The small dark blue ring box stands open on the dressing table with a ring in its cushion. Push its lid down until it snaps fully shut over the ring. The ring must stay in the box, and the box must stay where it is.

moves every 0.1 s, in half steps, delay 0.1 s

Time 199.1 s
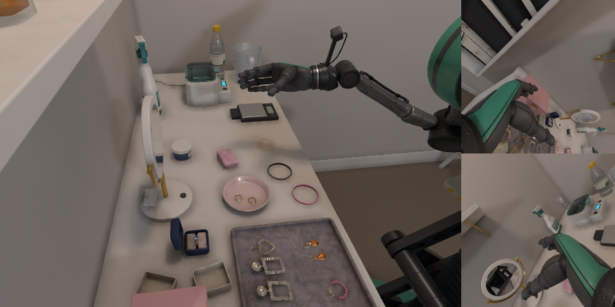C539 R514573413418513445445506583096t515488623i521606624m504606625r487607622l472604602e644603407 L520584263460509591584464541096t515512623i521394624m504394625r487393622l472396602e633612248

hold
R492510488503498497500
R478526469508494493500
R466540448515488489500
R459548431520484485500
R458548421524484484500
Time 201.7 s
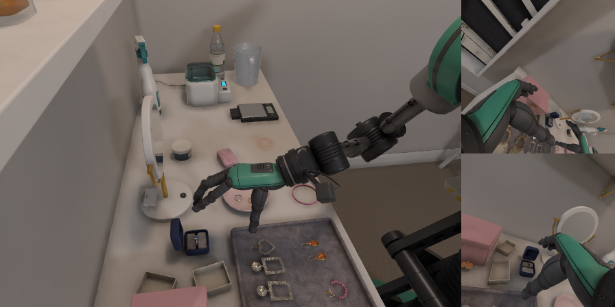C539 R496606338456588480410458513096t515488623i521606624m504606625r487607622l472604602e592609404 L520584263460509591584464541096t515512623i521394624m504394625r487393622l472396602e633612248

R496502499500500500500
R474508490497500499500
R450516480494500496500
R438520476494500494500
R438520478494500494500r500499500l500499501
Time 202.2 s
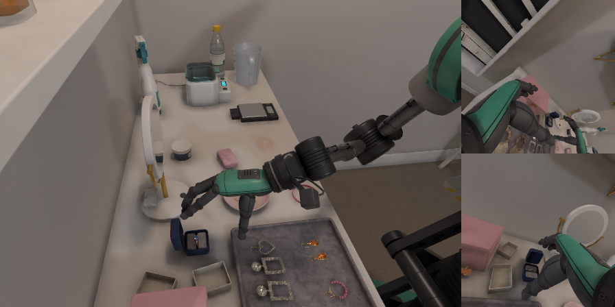C539 R489609336458588478409461514096t515488623i521606624m504606625r487607622l472604602e588608401 L520584263460509591584464541096t515512623i521394624m504394625r487393622l472396602e633612248

R441526485491500492500t500505501i500498501m500499500
R445530492489498493500t500502501m500498500r500498500
R461530498492498494500t500506501i500496501m500496500r500496500l500498501
R480526502494500496500t500515503i500490502m500493500r500493500l500495503e492496502
R499518504t500505500i500495500m500496500r500496500l500498501
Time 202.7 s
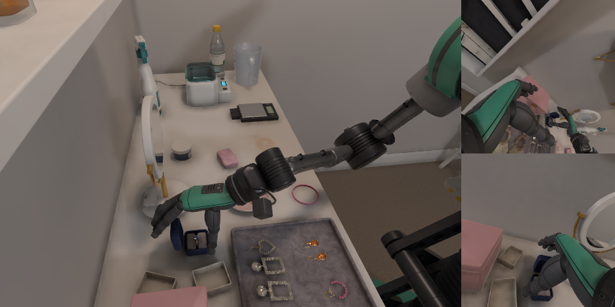C539 R476617332465589472406469516090t515496625i521600626m504602625r488602622l472601604e580606394 L520584263460509591584464541096t515512623i521394624m504394625r487393622l472396602e633612248

R513506506498500501500t500503500i500496500m500495500r500495500l500498501
R523496505i500498499m500495500r500495500l500498501
R525490507t500502499i500496500m500493500r500493500l500496502
R527490506i500496500l501494503
R529492505t500505500i500494500m500493500r500495500l501492503
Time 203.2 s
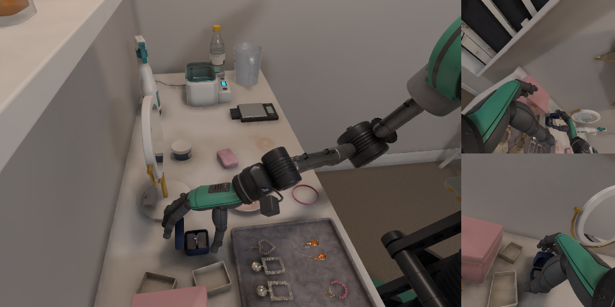C539 R480616334465589471406468516079t515500625i521594626m504594625r488594622l472597606e583607397 L520584263460509591584464541096t515512623i521394624m504394625r487393622l472396602e633612248

R529496505t500505500i500496500r500495500l500502499
R527500506t500508500i500494500m500493500r500493500
R523504505t500510500m500495500
R518510505t500506500i500494500m500493500r500493500l500503499
R514514504t500504500i500490500l500502499
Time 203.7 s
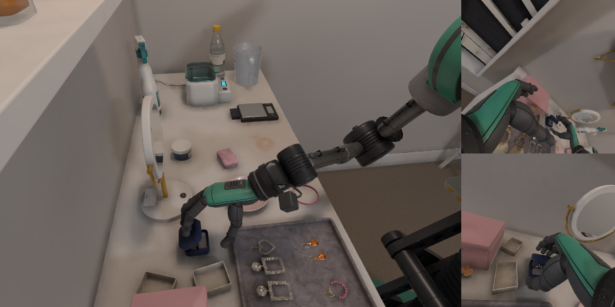C539 R487616335465589471406468516060t515510624i521586626m504585625r488586622l472598606e588609400 L520584263460509591584464541096t515512623i521394624m504394625r487393622l472396602e633612248

R511514503t500506500i500489500m500493500r500493500l500502499
R507514502t500509500i500495500
R503514501t500503500i500496500m500495500r500495500
R501508502t500503500m500495500r500495500
Rm500499500l500499500
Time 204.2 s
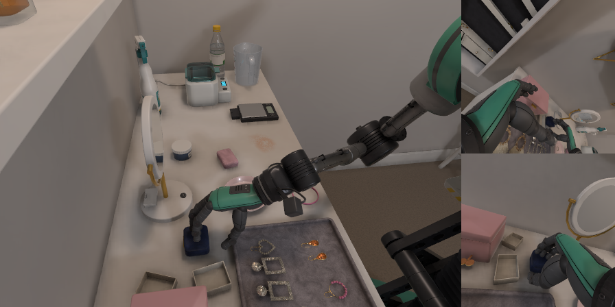C539 R489620336465589471406468516042t515518624i521574626m504576625r488576622l472600605e591609401 L520584263460509591584464541096t515512623i521394624m504394625r487393622l472396602e633612248

Rt500510498i500494499m500498499
Rt499500500i500499500m500499500l500498501
R502496499t500497500m500499500l500498501
R506480500503500501500i500503501m500501501r500501500l499497501
R515458500i500503500m500502500r500502500l500490503
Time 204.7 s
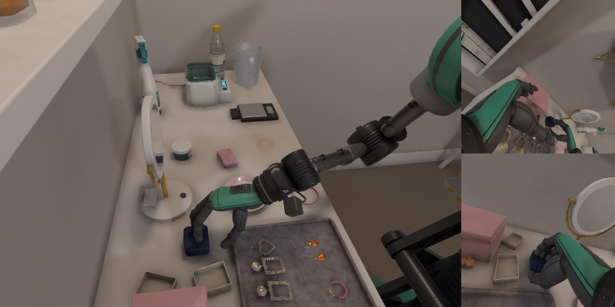C539 R490619336465589471407468516040t515519624i521573626m504574625r488574622l472595607e591609401 L520584263460509591584464541096t515512623i521394624m504394625r487393622l472396602e633612248

R529438499505502503500t500493500i500509500m500508500r500508500l500493502e494496506
R543428497506502506500t500498500i500504500m500502500r500503500l500491501
R556426497509502510500t500494500i500507500m500506500r500507500l500498500
R561434499511502509500t500498500i500502500m500502500r500502500l500497500
R554448499511502507500t500493500i500507500m500508500r500507500l500505500
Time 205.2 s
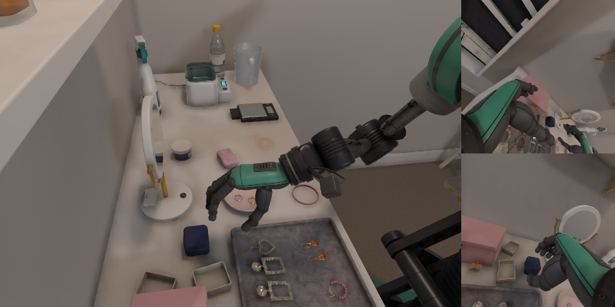C539 R502601336458588478409461515054t515513624i521581626m504581625r488582622l472585609e592609402 L520584263460509591584464541096t515512623i521394624m504394625r487393622l472396602e633612248

R544466499508502506500t500489500i500511500m500511500r500511500l500508499
R525482500t500484500i500516500m500515500r500515500l500512496
Rt500483500i500516500m500517500r500516500l500513494
R500500500t500485499i500511499m500515500r500514500
Ri500508498l499509495
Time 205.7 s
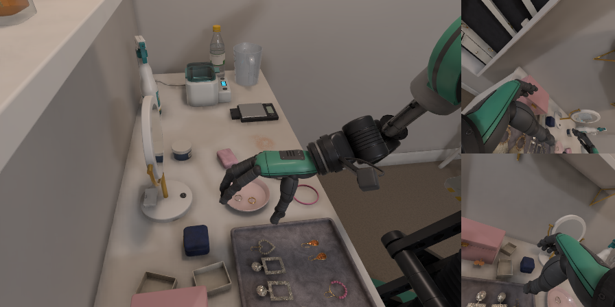C539 R508596336456588481410458515092t515493624i521600626m504600626r488600622l473597606e593610402 L520584263460509591584464541096t515512623i521394624m504394625r487393622l472396602e633612248

Rl499506497
hold
Rr500501500
hold
hold
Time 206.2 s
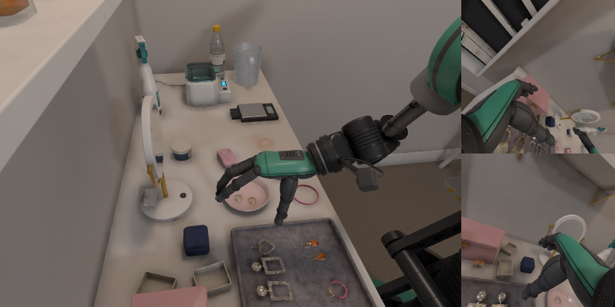C539 R508596336456588481410458514096t515488623i521606624m504606626r488607622l472604602e593610402 L520584263460509591584464541096t515512623i521394624m504394625r487393622l472396602e633612248

hold
hold
hold
hold
hold
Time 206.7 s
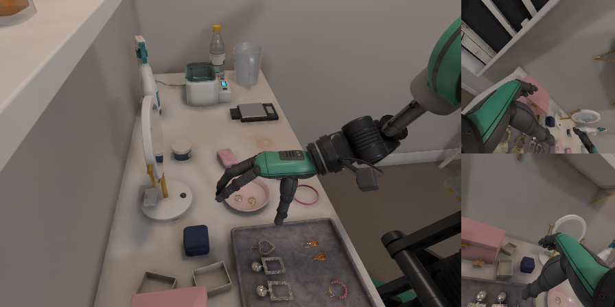C539 R508596336456588481410458514096t515488623i521606624m504606626r488607622l472604602e593610402 L520584263460509591584464541096t515512623i521394624m504394625r487393622l472396602e633612248

hold
hold
hold
hold
hold
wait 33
done
